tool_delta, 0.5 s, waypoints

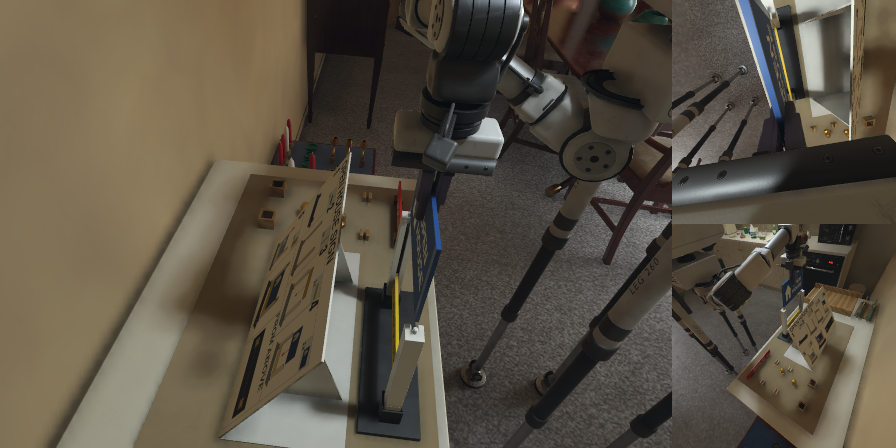R 133 338 404, 0 100 0, -99 0 10, 4. Base. Camera 698, 4 67 74, 100 -5 0

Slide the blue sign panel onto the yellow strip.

R499500593500500500496 B500500500
